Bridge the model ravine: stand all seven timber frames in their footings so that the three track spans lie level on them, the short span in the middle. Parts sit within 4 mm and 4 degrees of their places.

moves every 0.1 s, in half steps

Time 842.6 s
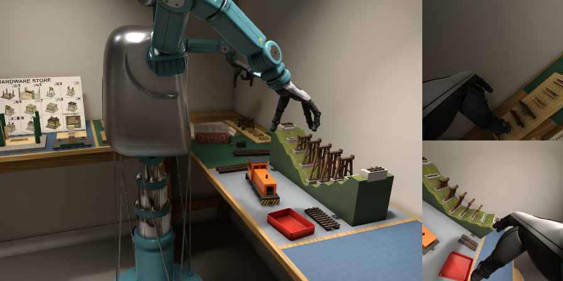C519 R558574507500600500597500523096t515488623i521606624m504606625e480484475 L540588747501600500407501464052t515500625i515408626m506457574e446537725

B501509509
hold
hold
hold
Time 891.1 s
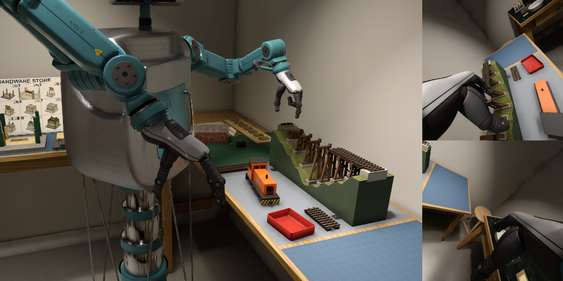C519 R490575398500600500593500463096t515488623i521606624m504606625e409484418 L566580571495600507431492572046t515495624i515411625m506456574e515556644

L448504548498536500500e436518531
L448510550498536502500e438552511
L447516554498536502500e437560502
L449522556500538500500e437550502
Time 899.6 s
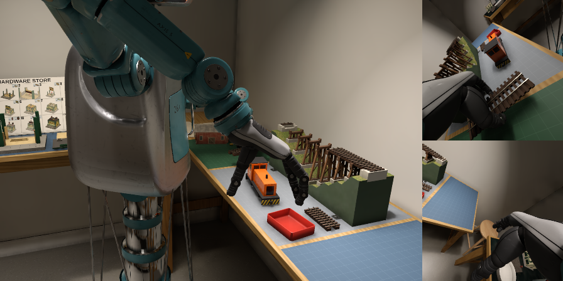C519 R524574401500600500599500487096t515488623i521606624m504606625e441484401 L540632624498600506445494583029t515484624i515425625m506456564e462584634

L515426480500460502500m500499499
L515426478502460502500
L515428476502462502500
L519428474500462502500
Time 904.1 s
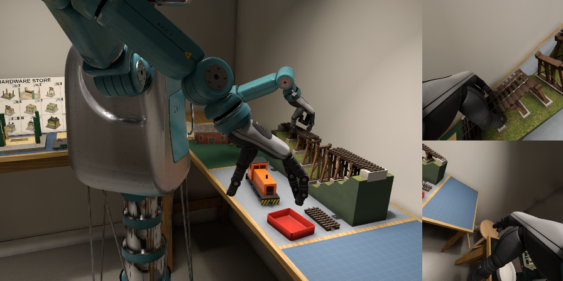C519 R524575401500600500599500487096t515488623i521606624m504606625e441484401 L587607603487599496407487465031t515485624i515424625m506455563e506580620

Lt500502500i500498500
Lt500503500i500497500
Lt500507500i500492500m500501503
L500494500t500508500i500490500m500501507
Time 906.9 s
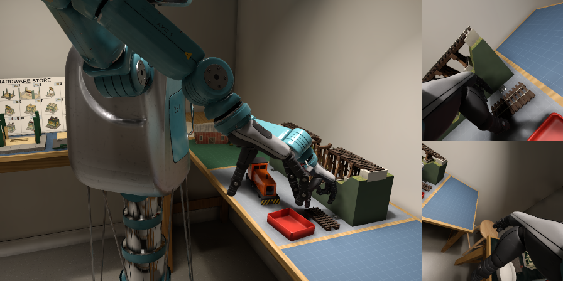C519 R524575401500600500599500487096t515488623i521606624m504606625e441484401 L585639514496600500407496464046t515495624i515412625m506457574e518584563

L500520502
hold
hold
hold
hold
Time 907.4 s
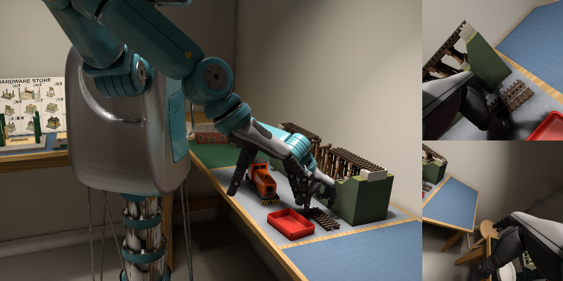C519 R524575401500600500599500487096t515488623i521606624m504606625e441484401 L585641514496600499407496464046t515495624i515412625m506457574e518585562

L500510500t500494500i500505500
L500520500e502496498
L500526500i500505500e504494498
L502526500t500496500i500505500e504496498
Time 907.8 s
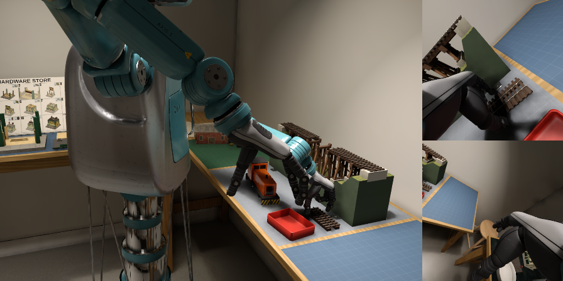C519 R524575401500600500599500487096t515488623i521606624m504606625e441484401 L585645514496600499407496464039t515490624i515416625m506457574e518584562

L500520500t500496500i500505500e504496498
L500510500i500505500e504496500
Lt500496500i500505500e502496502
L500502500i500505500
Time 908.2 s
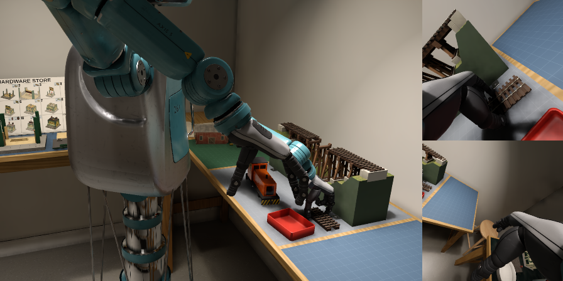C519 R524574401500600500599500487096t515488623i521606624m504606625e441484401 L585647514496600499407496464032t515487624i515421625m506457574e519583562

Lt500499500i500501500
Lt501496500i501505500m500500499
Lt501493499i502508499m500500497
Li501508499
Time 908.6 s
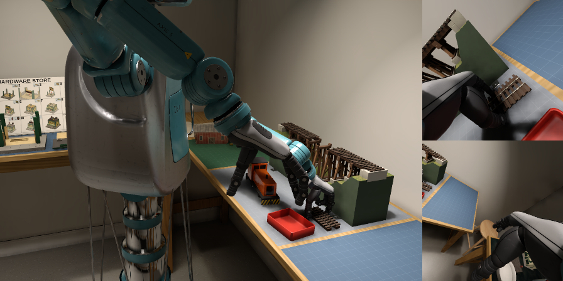C519 R524575401500600500599500487096t515488623i521606624m504606625e441484401 L585647514496600499407496464029t515485624i515424625m506457572e519583562

Lt500492499i501509499m500500497
Lt500492499m500500497
Lm500500497
Lm500500497
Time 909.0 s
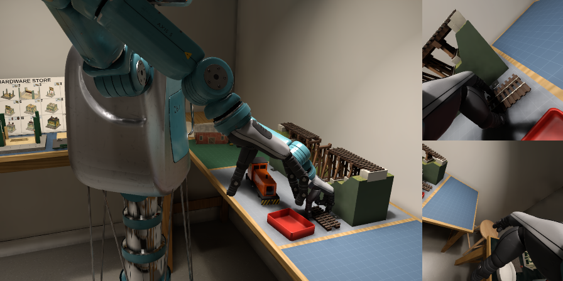C519 R524575401500600500599500487096t515488623i521606624m504606625e441484401 L585647514496600499407496464029t515484624i515424625m506457568e519583562

L500500500m500500497
L500488500
L502468502m500500497
L505436507
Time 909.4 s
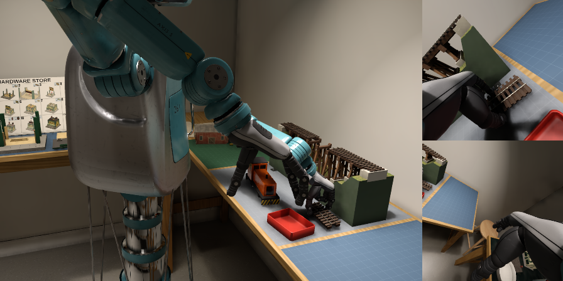C519 R524575401500600500599500487096t515488623i521606624m504606625e441484401 L585643514496600499407496464029t515484624i515424625m506457565e519583563

L506414515498498502500
L505400523496498502500m500499499
L504398531496500502500e523480545
L504398537498500504500e525476545
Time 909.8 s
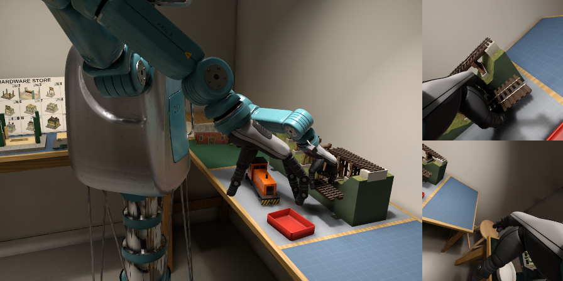C519 R524575401500600500599500487096t515488623i521606624m504606625e441484401 L586622519495600496407494464029t515484624i515424625m506456563e523580571

L503402541498500504500e523474541
L503404545498500502500
L504406553496500502500
L505414561496500503500
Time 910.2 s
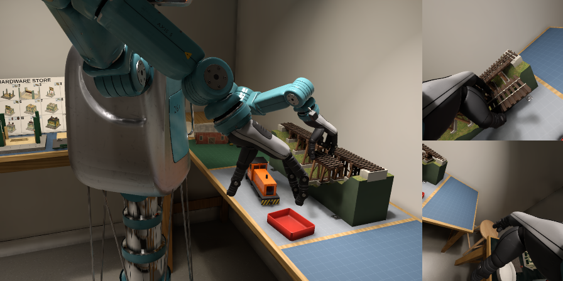C519 R524575401500600500599500487096t515488623i521606624m504606625e441484401 L587604528494600494407492464029t515484624i515424625m506456563e527575580

L508420569
L513432578498498502500
L515446589496498502500
L518466597496500503500e496482570
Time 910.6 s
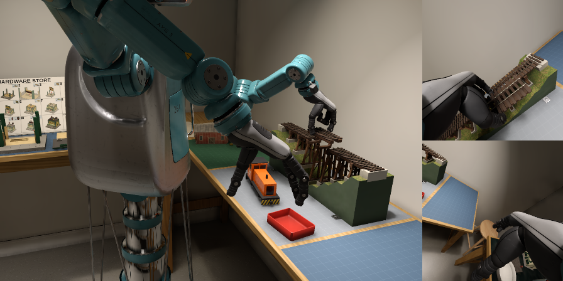C519 R524575401500600500599500487096t515488623i521606624m504606625e441484401 L589588546492599491407489464029t515484624i515424625m506456563e529571592

L522488601e487486571
L526512600498500502500e480496566
L529534592496500502500e475504557
L529546574496500502500
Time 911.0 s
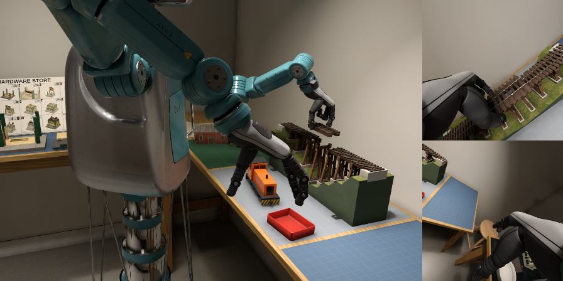C519 R524575401500600500599500487096t515488623i521606624m504606625e441484401 L595592567490599488407487464029t515484624i515424625m506456563e525569606

L527550556
L520544531
L510532513500498500500
L504516502
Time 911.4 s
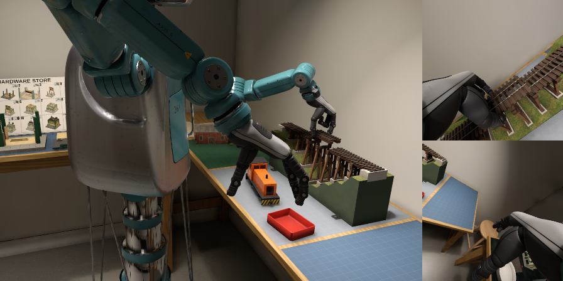C519 R524575401500600500599500487096t515488623i521606624m504606625e441484401 L598600572490599487408486464029t515484624i515424625m506456563e522571609

hold
hold
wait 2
L500502500
L500504500
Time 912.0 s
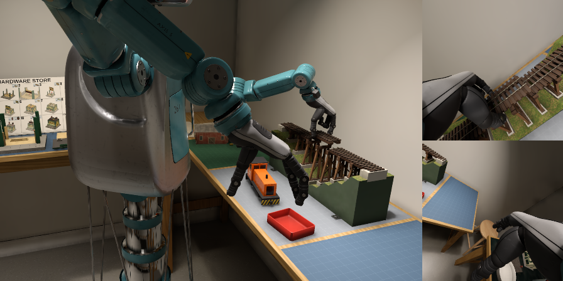C519 R524575401500600500599500487096t515488623i521606624m504606625e441484401 L599600572490599487408486464029t515484624i515424625m506456563e522572609

L500508500
L500510500
L500510500t501492500m500499499
L500510500
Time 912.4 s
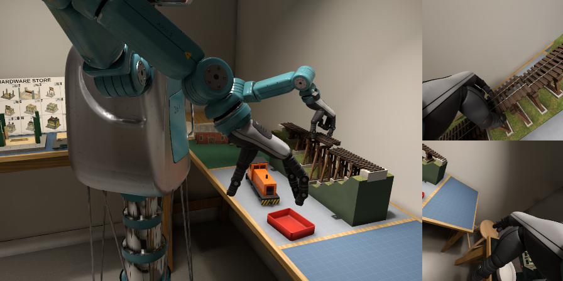C519 R524575401500600500599500487096t515488623i521606624m504606625e441484401 L598602572490599487408486464029t515484624i515424625m506456563e522572609

L500512500
L500512500
L500512500
L500512500
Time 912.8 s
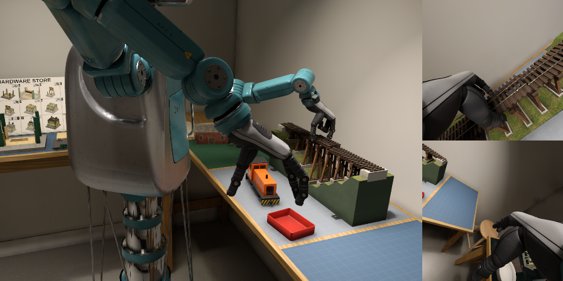C519 R524575401500600500599500487096t515488623i521606624m504606625e441484401 L599605572490599487408486464029t516484625i515424625m506455562e521573608

L500512500
L500508500
L500504500
hold
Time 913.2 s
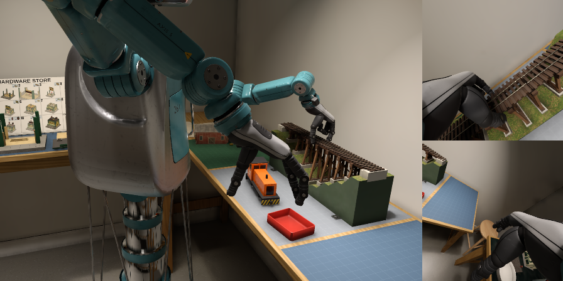C519 R524575401500600500599500487096t515488623i521606624m504606625e441484401 L599607572490599487408486464029t516484625i515424625m506455562e521574608

hold
L500502500t500496500i500504500
Lt500501500i500501500
Li500499500
Lt500501500i500498500
Lt500502500i500498500
Lt500503500i500497500
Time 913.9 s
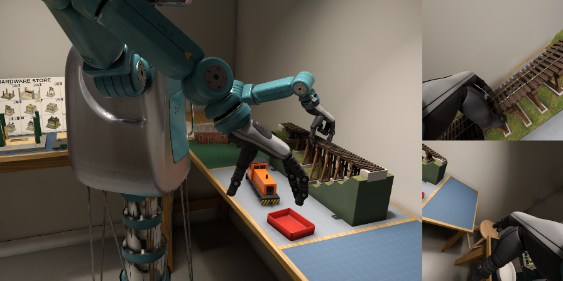C519 R524575401500600500599500487096t515488623i521606624m504606625e441484401 L599607572490599487408486464033t515486625i515422625m506455562e520574608

Lt500508500i500492500m500501504
L500496500t500512500i500487500m500502507
L500486500t500514500i500484500m500501508
L498470498m500500506
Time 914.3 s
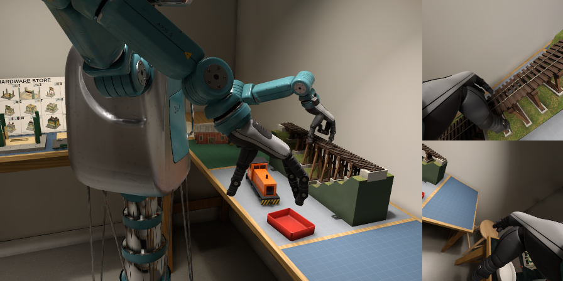C519 R524575401500600500599500487096t515488623i521606624m504606625e441484401 L598606572490599487408486464050t515498625i515409626m506457569e521574608

L493448495m500500505
L481430494
L463424485
L446428479
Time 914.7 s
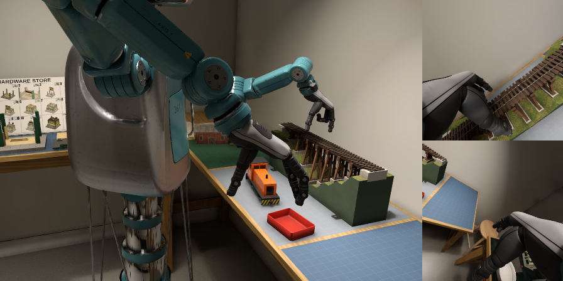C519 R524575401500600500599500487096t515488623i521606624m504606625e441484401 L594593571491599487408487464058t515503625i515403625m506457574e523570609

L433438474e503486508
L427448471e501476522
L429466471e503470527
L436484476e501472524
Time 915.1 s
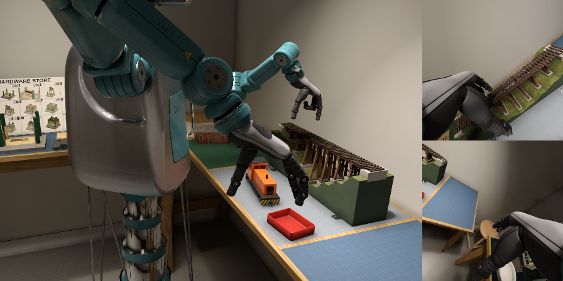C519 R524575401500600500599500487096t515488623i521606624m504606625e441484401 L582582566491599487408487464058t515503625i515403625m506457574e523566613

L454496482e500480518
L471502488e499488510
L487504494500500502500e500494504
hold
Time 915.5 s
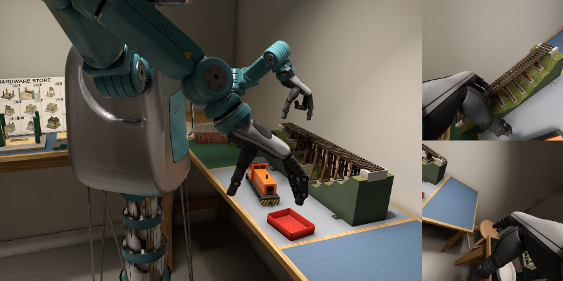C519 R524574401500600500599500487096t515488623i521606624m504606625e441484401 L573581562491599488408487464058t515503625i515403625m506457574e522563616

hold
hold
hold
hold
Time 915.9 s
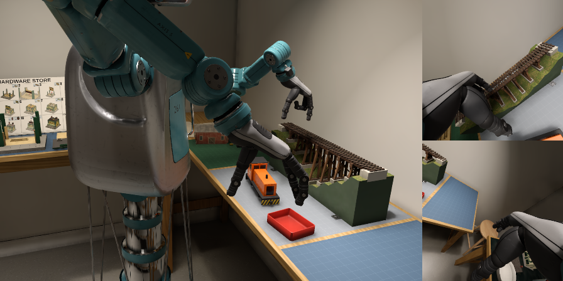C519 R524575401500600500599500487096t515488623i521606624m504606625e441484401 L573582562490599488408486464058t515503625i515403625m506457574e522563616

hold
hold
hold
hold
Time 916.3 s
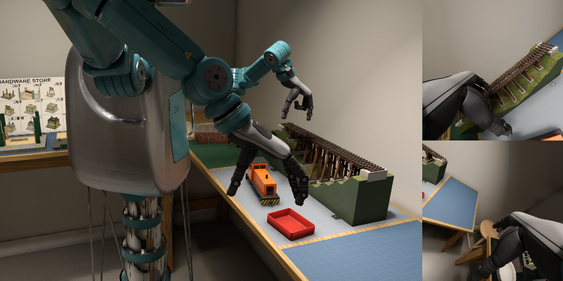C519 R524575401500600500599500487096t515488623i521606624m504606625e441484401 L573582562490599488408486464058t515503625i515403625m506457574e522563616

done
